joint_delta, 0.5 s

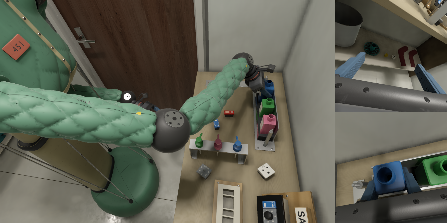R joints 64 0 -94 59 29 -64 84, 940 185 908, 62 -7 -78, -10 -99 0, 45. L joints -39 -4 1 113 63 -30 123, 397 131 756, 79 -43 -44, -31 -89 33, 110. Torso joints 920. Base. Camera 666 -476 1693, -19 57 -80, 98 9 -17

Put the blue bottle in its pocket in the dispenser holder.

R493491488476498519506490 L500500500501499500501500
